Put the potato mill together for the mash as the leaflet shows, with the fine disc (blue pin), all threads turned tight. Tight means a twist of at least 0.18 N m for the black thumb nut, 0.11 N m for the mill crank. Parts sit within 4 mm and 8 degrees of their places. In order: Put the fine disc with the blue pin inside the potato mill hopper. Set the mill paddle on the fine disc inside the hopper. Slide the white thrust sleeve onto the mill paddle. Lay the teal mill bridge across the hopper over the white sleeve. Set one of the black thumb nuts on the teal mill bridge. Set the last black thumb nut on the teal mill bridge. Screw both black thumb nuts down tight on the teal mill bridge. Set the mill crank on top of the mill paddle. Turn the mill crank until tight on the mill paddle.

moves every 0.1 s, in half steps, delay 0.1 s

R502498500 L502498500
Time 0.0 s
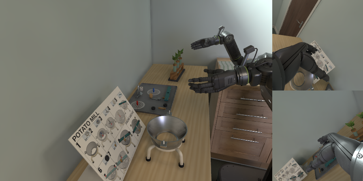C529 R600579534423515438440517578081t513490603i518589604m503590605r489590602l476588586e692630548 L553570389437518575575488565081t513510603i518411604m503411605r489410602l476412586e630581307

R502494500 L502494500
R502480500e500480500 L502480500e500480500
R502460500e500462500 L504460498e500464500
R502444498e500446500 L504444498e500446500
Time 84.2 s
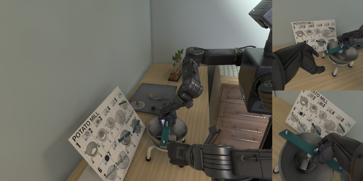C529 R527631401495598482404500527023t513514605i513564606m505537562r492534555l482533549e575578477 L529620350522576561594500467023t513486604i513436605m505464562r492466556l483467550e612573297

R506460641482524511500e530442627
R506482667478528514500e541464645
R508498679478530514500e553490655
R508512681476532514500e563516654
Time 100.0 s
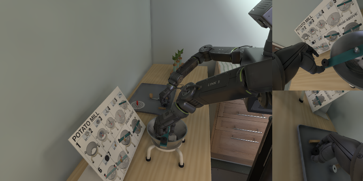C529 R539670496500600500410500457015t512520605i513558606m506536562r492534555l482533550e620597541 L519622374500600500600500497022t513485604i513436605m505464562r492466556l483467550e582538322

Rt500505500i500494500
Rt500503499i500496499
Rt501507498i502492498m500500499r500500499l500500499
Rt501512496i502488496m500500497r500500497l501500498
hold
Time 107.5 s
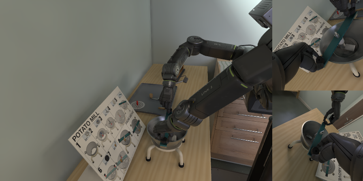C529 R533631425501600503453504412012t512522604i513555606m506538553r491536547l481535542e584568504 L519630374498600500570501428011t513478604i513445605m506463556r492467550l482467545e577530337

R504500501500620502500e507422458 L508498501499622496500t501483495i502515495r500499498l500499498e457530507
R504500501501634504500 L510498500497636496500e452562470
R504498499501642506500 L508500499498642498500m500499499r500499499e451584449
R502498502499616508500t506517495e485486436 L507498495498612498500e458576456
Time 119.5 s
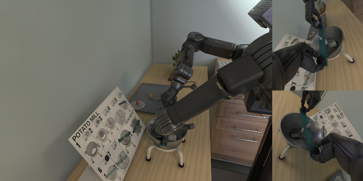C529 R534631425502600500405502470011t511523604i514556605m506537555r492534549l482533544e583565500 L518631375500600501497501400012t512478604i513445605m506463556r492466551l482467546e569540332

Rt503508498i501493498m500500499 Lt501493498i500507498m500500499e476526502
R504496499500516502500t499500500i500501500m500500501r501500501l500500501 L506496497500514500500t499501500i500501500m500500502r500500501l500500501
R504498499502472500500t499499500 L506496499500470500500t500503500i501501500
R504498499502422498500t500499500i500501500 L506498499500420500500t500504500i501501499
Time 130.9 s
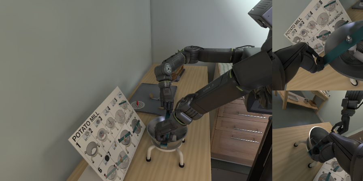C529 R533631425500600503488503401011t512522604i513556605m505537560r492534554l482533548e582580505 L519631374501600500591499460012t513479604i513446606m505463560r491466553l482467548e579532331

R506498501494636501500t503517495m500500497r500500498l501500498e517406505 L506498499500640502500t501486496r500500498e461504531
R506498501494636501500i502485495r500500498l500500498e504450489 L506498499500642498500m500500497r500500498l500500498e455534499
R506498499494642501500t504516495m500500497r500500498l500500498 L508500497500644498500e451562476
R504496499497646505500 L507500495498646498500t500484496m500500497r500500498l500500498e442570481
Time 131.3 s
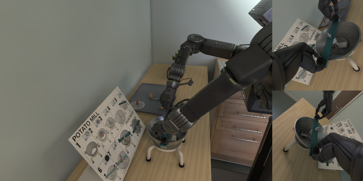C529 R534631425501600502426503433010t510524604i513557605m505537557r492533551l483533546e584568505 L519631375499600501540501408013t513481604i513447606m506463557r491466551l482467546e573535333

R502496500497622507500m500500498r500500498l500501498 L507500493498618498500e448558493
R502496500499582506500t504513496i501486496m500500498l500500499e482500452 L507498493498580498500t501486497i502514495e462538502
Rt501505499i500494499m500500499r500500499 L505498493498538498500t501495499i501507498m500500501
R502496500500510500500t499500500i500501500m500500501r500500501l500500501 L503498495500508500500t500502500i500502500r500500501l500500501
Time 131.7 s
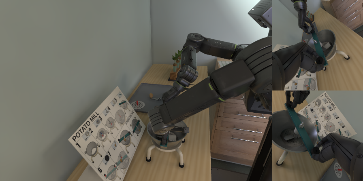C529 R534631425500600500401500486011t512524604i513557605m505537554r492533549l482533544e581567498 L519631374500600500481500402012t513478604i513445606m506463554r491466549l482466545e567542332

R504498499502462500500t499500500l500500501 L504498497500460500500t500504500i500502499
R504498499502412498500t499499500i500502500 L504498499500412502500t501505500i501502499
R504498501500376500500t500499500i501502500e523520563 L504498501500376500500t501504500i501502499
R503498504498362500500 L502498502500360502500t500504500i500500499
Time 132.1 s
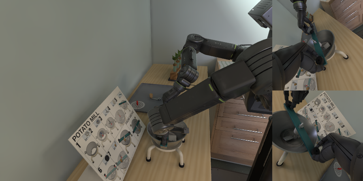C529 R534631424501600501406502466014t511522604i513560605m505537555r492533550l482533545e583569502 L519631374500600500502500400017t513482604i513442606m506463556r492466550l482466545e571539331

R499496504496358501500i500501500 L502498500500354500500t500501500
R496496503496356501500t500498500i499500500m500500501r500500501l500500501 L502498498500354500500t500499500i500501500
R496494501496352501500 L502498498500352500500i500499500m500500501r500500501l500500501
R500496500494346501500t501498500m500500503r500500502l500500501 L502498498500346502500i500497500m500500504r500500503e504486513
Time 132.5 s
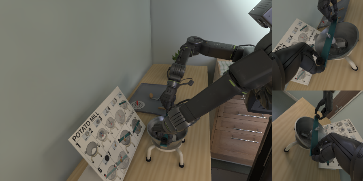C529 R534631425501600503454503411016t511521604i513561605m505537556r492533551l482533546e583578506 L519631374501600500570500428018t513483604i513442605m506463556r492466550l482466546e578532333

R504496499494358499500t502505500i499496500m500500507r500501505l500500504 L506498497498358502500t499497501i499504500m500500507r500500505l501501504e490512491
R506498497492394499500i500495500m500500506e475538435 L509500494498396500500t500500501i500505500l501501504e486526478
R506498497i500495500 L513500494t500499500e488528476
R504498497496480501500t500501500i500498500 L510500496498482498500i500506500e496522476
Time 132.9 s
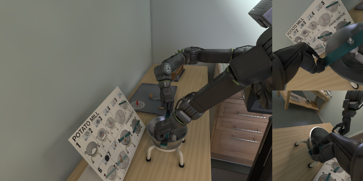C529 R534631425500600501520501402013t513522605i513558606m505537562r492534555l482533549e579587498 L519631374499600501599501489017t512483605i513445605m506463562r492466555l482467550e577533331

R504498501500520500500t500509497i501493498m500500499r500500499 L508498501498520498500t500497500i500501500e508526464
R504500501502570500500t500516495i502488496m500500497r500500497l501500498 L506500501498570498500t501492499i501506498m500500499l500500499e518512473
R504500501502612500500t500519494i502485495 L504500501500610500500t501486497i502512496m500500497r500500498l500500498
R504498501500634502500m500500497r500500498e529410554 L502498502500634502500t501484496i503518494l501500498
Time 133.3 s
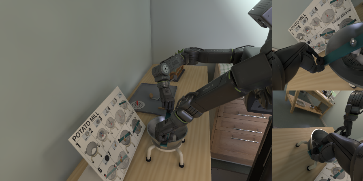C529 R533631425500600501508501400011t512523604i514556605m505537560r492534554l482533549e581584502 L519631374501600500597499477013t513479604i512444606m506463562r492466555l482467550e579535327

R504496501496640503500m500500497r500500498l500500498 L502496502502642502500m500500497r500500497l501500498e472464572
R504498501496638503500t503517495r500500498e517402503 L504496501502642502500m500500497l501500498e459494547
R504498501494636501500m500500497r500500498l500500498e506438485 L506498501500640498500t501485496i503516495r500500498e457530507
R504498499496640501500 L508498499498644498500t501483495i502514495m500500497r500500498l500500498e453560475
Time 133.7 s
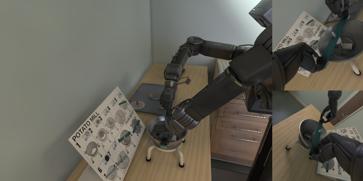C529 R534631425500600503439502421010t512524604i513557605m505537557r492534551l482533547e584569505 L519631374499600501557502418012t513480604i513447605m506463558r492466552l483467547e575533334

R504496499496648503500m500500498r499500498l500501498 L508498497496648499500t501484495r500500498e443572477
R502496500497628505500m500500498r499500498 L507498493496624499500
R502496502499586506500 L507498493498582498500m500500498r500500498l500499498
Rm500501498r500501498l500501498
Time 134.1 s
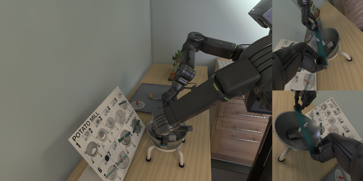C529 R534631425502600500402502479010t511524604i513557605m505537554r491534549l482534545e582565498 L519631374500600500488500401012t513478604i512445605m506463556r492467550l482467545e567541332

hold
Lt502488497i503517494m500499498r500499499l500499499
hold
L504498499
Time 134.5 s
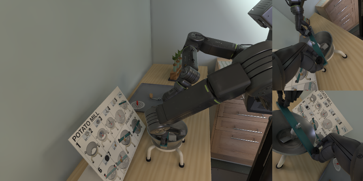C529 R534631425500600500400500491011t513524604i513557605m505538553r492535547l482535543e581565496 L519631374500600500476500403011t512477604i512444605m506462553r492466548l482466543e566542332

Rr500501499
Lr500499499l500499499
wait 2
R504498499500498500500t501509498i501491498 L504496499500496500500t501493499i501510498
R504498499500486500500t500501500i500499500 L504496497498484500500t500499500i500501500
R502498502500446500500t500499500i500501500 L504496497498444500500t500501500i500499500
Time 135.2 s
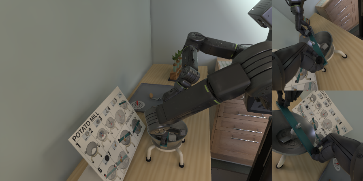C529 R534631425500600501400500490012t512523604i513557605m505538553r492536547l482535543e581565496 L519631374500600500478500402013t512477604i512443606m506462553r492465547l482465542e567542332

R502498502500402500500t500499500i500501500e520512557 L504496499498402500500t500502500i500499500l500501501
R503498504498372500500t500498500i500502500 L502496502500370502500t500503500i500500499
R503496504498360500500 L502496502500358502500t500503500i500499500
R500496502496358501500t500498500 L502496500500356502500i500499500
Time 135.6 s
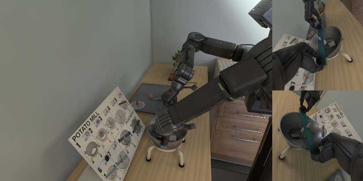C529 R534631425502600502421503439016t512521604i513561605m505538553r492536547l482535543e584567504 L519631374500600500533500406016t512480604i512440605m506462553r492465547l481466543e574536330

R498494500496358501500t500499500 L504498497500358500500
R498496500494356501500 L504498497500356500500
R500496500494350499500t500498500i500499500m500499504r500499503l500499503 L502498498500350502500m500501502r500500501l500500501e499486516
R502498500494362499500t500505500i500495500m500499510r500498509l501498507 L506498497498364500500t501501501i501507500m499502510r500501508l501502507e487512496
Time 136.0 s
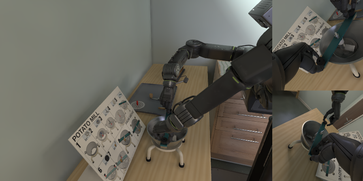C529 R533631425501600503483503401017t512520604i513560605m505537554r492535547l482535543e582581504 L518631374500600501589501454019t511483604i512439606m506462553r492465548l481466543e578530334

R504498499494398499500i500495500 L509500494498400498500e485524482
Ri500495500 Li501507499e488526478
R506498499496482501500t500502499 L510500498498484498500t501499500i500507500m500499502
R504498501500526502500t500509497i501491497m500500499r500500499l500500499 L506498501498526500500t500497499i500503499e508526464
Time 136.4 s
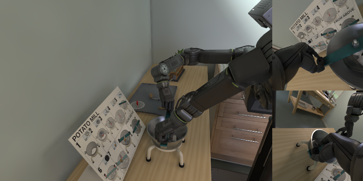C529 R533631425500600500526500403013t513521605i512557606m506537562r492534555l482533550e579587497 L519631374500600500600500495015t512483605i513445606m505464562r492466555l482468550e577534331

R504500501500574502500t501516495i503485495m500500497r500500497l500500498 L506500501498574500500t501492498i501508497m500500499r500500499l500499499
R504498501502614502500t501517495i503484495e529440564 L504500501500612500500t501486497i502514495m500500497r500500497l500500498
R504498501500636502500m500500497r500500498l501500498 L504498501500636500500t501484496i503518494l501500498
R504496501496642501500m500500497r500500498l501500498 L503496504500644502500i503519494m500500497r500500498l501500498e472472562
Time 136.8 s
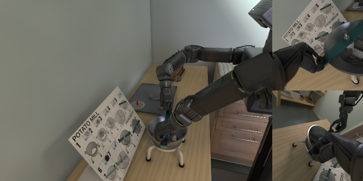C529 R533631425500600503479503402011t511523604i514556605m506537559r492534553l482533547e582580505 L519631374500600500587500451012t513479604i513446605m505463560r492466553l482467548e579532331

R504498501494640501500r500500498e517408503 L504496501502644500500m500500497r500500498l501500498e459504533
R504498501494638503500t503516495m500500497r500500498l500500498 L506498499502644498500i503517494r500500498l500500498e455538495
R504498499496642503500 L508498497500646498500t501483496m500500497r500500498l500500498e450566470
R504496499497646505500t504516496m500500498r500500498l500500498 L509498494496646499500e445574475
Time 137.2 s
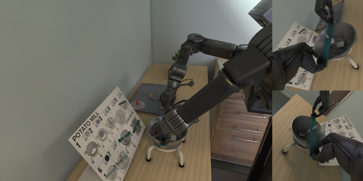C529 R534631425502600501419502442010t510524604i514556605m506537556r492534550l482533545e584567504 L519631375500600501529501404013t513481604i513448605m505463557r492466551l483467546e573535333

R502496500499618504500t505515496m500500498r500500498l500501498e477490439 L507498491496616499500m500500498r500500498l500500498
R502496500499578506500t504512497i501487496l500501499 L505498491498574498500t501486497i502513496m500500498
R502496502501536504500t501505499i500495499m500501500r500500501l500500501 L505498493498532500500t500496499i501506498m500499500r499500500l501500500
R504496501500506502500t499500500i500501500m500500501 L504498497500504500500t500503500i501502499m500500501r500500501l500500501
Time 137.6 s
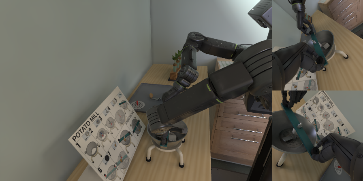C529 R534631425500600500401500489011t512523604i513556605m506537554r492533549l482534544e581565497 L519631374500600500479500402012t513478604i512444606m505463555r492466549l483467544e567542332

R504498499502466502500t499499499i501502500 L504498497500464500500t500504500
R504498499502428500500t499499499i500502500e513510538 L504498499500428500500t500505500i501502499
R502498502500400500500t499498500i500502500 L504498501500398500500t500505500i500502499
R503498504500384500500 L504498499500382502500t500504500i500501499
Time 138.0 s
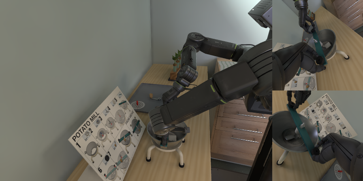C529 R534631425501600501407501463015t510521604i513560606m506537555r492533550l482533545e583566501 L519631374501600500505500400018t513483604i513442605m505463556r492466550l482467545e571540330

R501496504498380500500t500499500 L502498500500376502500t500501500i500501500
R498496502496378503500 L502498498500376502500t500499500
R498496500496376503500 L504498497500376500500
R500498500496378501500t502501501i499498500m500500508r500500505l500500505 L504498497500380500500t500498500i500502500m500500507r499500506l500500505
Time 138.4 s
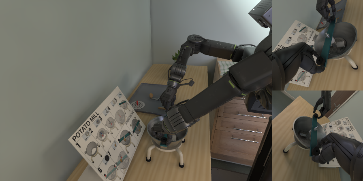C529 R534631425501600502447502415016t510520604i513561606m506537555r492533550l482533545e584574507 L519631374500600500565500424018t513484604i513442605m505463556r492466550l482467545e577533331

R502498502494404501500t502504501i499495500 L506498497498404500500t500495500i500505500
R504498499496436501500i500495500l500500504 L506498499498438500500i500506500m500500505
R504498499496474501500t501501500i500498500e494516491 L506498499498474500500t500496500i500501499r500500501
R504498499498504500500t501507498i501493498m500500499 L506498499500504500500t500498500i500505499
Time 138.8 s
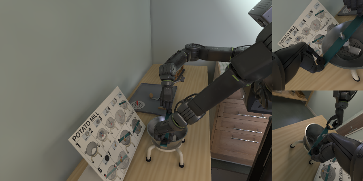C529 R534631425500600500486500401014t512521605i513558606m506537563r492533555l482533550e582583505 L519631374500600500590500456014t512480604i512443606m505464562r491466556l482467550e578530334

R502498502500542500500t501513496i502487496m500500497r500500498l500500498 L504498499500542500500t501492499i502512497m500500498r500500498l500500499
R502500502500576500500t501518495i502484495l501500498e512432512 L502500502500578500500t502487497i503518495m500500497l501500498
R502498502500604502500m500500497r500500497 L504498501500604500500t501485496i503519494r500500497
R504498501498616502500m500500497l501500498 L506498501500618500500t501484495i503520493m500500497l501500498
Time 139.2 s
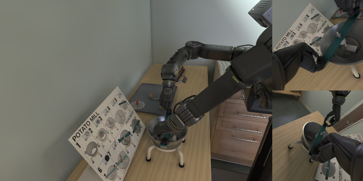C529 R533631425500600501457501410012t512522604i513556605m506537560r492533553l483533548e583575506 L519631374500600500573500432012t512479604i513445606m506463560r491466554l482467549e578532332

R504498501498620502500r500500498 L506498499500622500500r500500498l501500498
R504498501496622501500m500500497r500500498l500500498 L506500499500624500500m500500497r500500498l500500498
R504496501496624501500 L506498499500624500500t503486496r500500498l500500498
R502496502496622503500i503484495m500500497r500500498l500500498 L506498497500620500500
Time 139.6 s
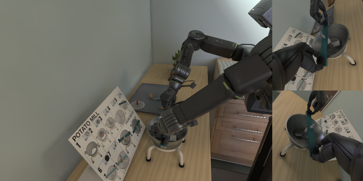C529 R534631425501600501412502453011t512523604i512557605m506537556r492533551l483533546e584563501 L519631374500600500517500401011t512478604i512445606m506463557r492466551l482467546e572538330

R502496502499592504500 L506498497500592500500m500500497r500500498l500500498
R502496502501558504500
Rm500501498r500501498l500501499
Lm500499498r500499498l500499499
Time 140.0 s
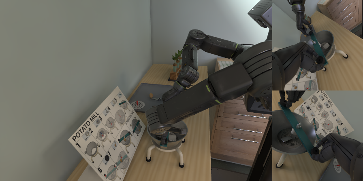C529 R533631425500600500400500491012t512523604i514556605m506537554r492533549l482533544e582562495 L519631374500600500478500402011t513477604i512444606m506463554r492466549l482467544e567543331

R504498499
hold
Rr499501499l500501499
Li503520493r500499499l500499499
Lt502490498i502511497m500501502
Lt501503502i502499501m499503516r500500501
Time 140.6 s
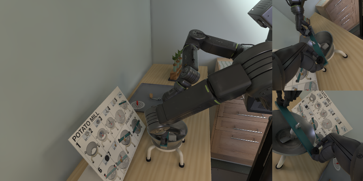C529 R533631425500600501400500492012t512523604i514556605m506538552r491535547l482535543e582562494 L519631374500600500477500403011t512477604i512443606m506463553r492465547l482465543e567543331

Lt500520503i503483502m498485543l500500501
Lt500528500i506473499m498459548r500501505l501501503
Lt500528497i506475497m499448533r500501504l501502505
Li505484497m501461511l501501505
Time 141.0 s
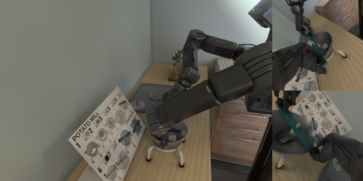C529 R534631425500600501400500492012t511523604i513557605m506538552r491535547l482535543e581562494 L519630373500600501477500403058t512502605i517418606m504444599r492466551l482467546e567542331

Lm502463506r500500502
Ll500500502
Rt504516495r500501500 Lm501493499r500500502
Rt503516495i502485496 Lm500501500l500500501
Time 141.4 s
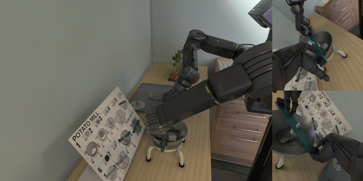C529 R534631425500600501400500492012t512523604i513557605m506538552r491535547l482535543e582562494 L519631374500600500477500403081t513510603i520411604m506408605r492466553l482467549e567543331

Rt503510498i501492499m499498504r500501500 Lr500500502
Rt501495502i500508502m499499522r500500501
Rt501481502i502519502m498516544l501499502
Rt500470499i505526499m499545546r500499504
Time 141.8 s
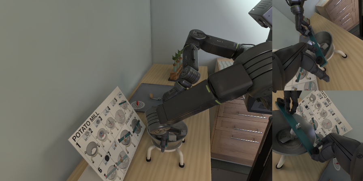C529 R534631425500600501400500492022t512517606i514566608m505536577r492535548l482535543e582562494 L519631374500600500477500403081t513511603i520411604m506410605r492466555l482467550e567543331

Rt500473497i505520498m500548529r500498507l500499504
Ri504513497m501535510r500499506l500499503
Rm501524502
R500500502m501511499r500500502l500500501
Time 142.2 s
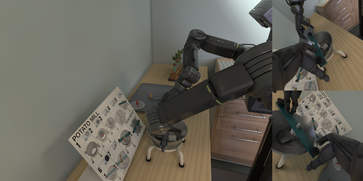C529 R534631425500600501400500492081t512491603i519587605m505585606r492534554l482533547e582562494 L519631374500600500477500403081t513511603i520411604m506410605r492466555l482467550e567543331

Rm501505499l500500501
R504496501500496500500t500505501i500498501m500498500l500499503 Lt500498500i500504501m500502500
R502498502500464500500t500511501i500493501m500491500 L505498503500472500500t500493501i500510501m500508500
R500500502500422498500t500515501i500488501m500488500e514510548 L503500504500438500500t500488501i500514501m500512500
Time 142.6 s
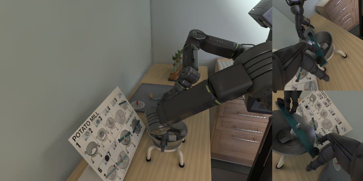C529 R534631425500600501401500489077t512495604i519585605m505585605r492534556l482532550e582562495 L519631374500600500479500402080t513508604i520416605m506413605r492466555l482467550e567542331

R501500504500386498500t500513500i501489500m500488500 L501500504500410500500t500485501i500512500m500512500
R503498504498370500500t500511500i501490500m500488500 L503498504500396500500t500487500i500510500m500512500
R503496504496364503500t500512500i500490500m500488500 L504498501500394500500t500488500i500511500m500512500
R498496502494364503500t500508500i500489500m500489500 L504498501500392500500t500493500i500510500m500512500
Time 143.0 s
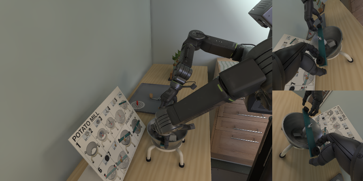C529 R534632425502600502426503433046t512511605i520571606m505570605r492534556l482532550e584565504 L519631374500600500528500404048t513491604i520432606m506429605r492466555l482467550e573537330

R498496500494382503500t500505500i500496500m500495500 L504498499500406500500t500495500i500505500m500505500
R498498500494418501500t500503500i500495500m500495500 L502498498498436500500t500496500i500506500m500505500
R502498500t500503500i500494500m500495500 Li500506500m500505500
Rt500504500m500495500 Lt500496500i500506500
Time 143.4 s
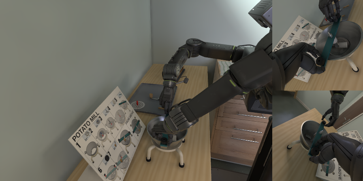C529 R533631425500600501468501405033t512517605i520562606m505561605r492534556l482532550e583577506 L519631374500600500564500423034t513485605i520440606m506438605r492466555l482467550e577533331

R504498501498494500500t500504500i500493500m500495500 L504498501t500496500i500506500m500505500
Rt500504500i500493500m500495500 Lt500496500i500506500m500505500
Rt500504500i500493500m500495500 Lt500495500i500502499m500505500
Rt500505500i500498499m500499500 Lt500495500m500505500
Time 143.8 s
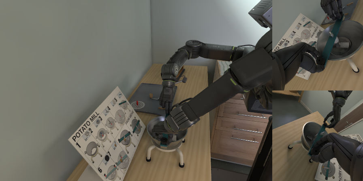C529 R533631425500600500470500405023t512521605i521556606m505556606r492534556l482532550e583578506 L519631374500600500565499424024t513481605i520444606m506444605r492466555l482467550e577533332

Rt500504499i499495499m500498499 Lt500495500m500505500
Rt501514496i498490497m500493497r500500498l501501498 Lt500499500m500501500
Rt502523492i498485496m499488495 Lt501490498i499506499m499504498r500500499
Rt503526490i498484494m499486494r500500497l501500498 Lt502480494i498511497m499509496r500500497l500500498
Rt503526490i497483494l500500498 Lt503473490i498515496m499513494
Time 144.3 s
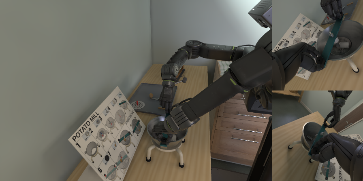C529 R533631425500600500470500405019t512523604i521555606m504555605r492534553l483533548e583578507 L519631374500600499565499424020t513478605i520444605m505447605r492466554l482467549e577533332

Rr500500498 Lm500511495l501500498
Rr500500498l500500498 Lt503473490i498515495m500512495r500500498l501500498
Rr500500498 Lr500500498
Rr500500498l501501498 Lr500500498l500500498
hold
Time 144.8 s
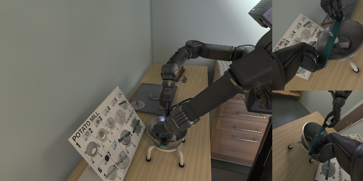C529 R533631425500600500470500405019t512523604i521554606m504554605r492534550l483534545e583578507 L519631374500600500565499424018t513478605i520445605m505448605r492466551l483467546e577533332

Rr500500498l500500498 Lr500500498l500500498
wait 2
R502498502500514500500 L504498501500512500500t502473489m500511495r500499498l500499499
R502498502500530500500r500501499l500501499e504468499 L504498501500524500500
R502498502500542502500 L504498501500534500500
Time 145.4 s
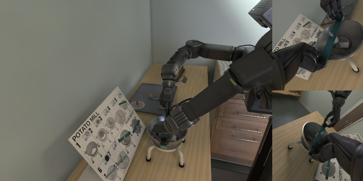C529 R533631425500600500465500406019t512523604i521554606m504554605r492534548l482534543e583577507 L519631374500600500562499421018t512477604i520445605m506447605r492466548l482466544e577533331

R502498502500548502500 L504498501500538500500
R502498502500548500500 L502498502500538500500t504474490r499499499l500499499
R502498502500550500500m501488495r499501499l500501500 L502498502500538500500
R502498502500550500500e505444479 L502498502500540500500
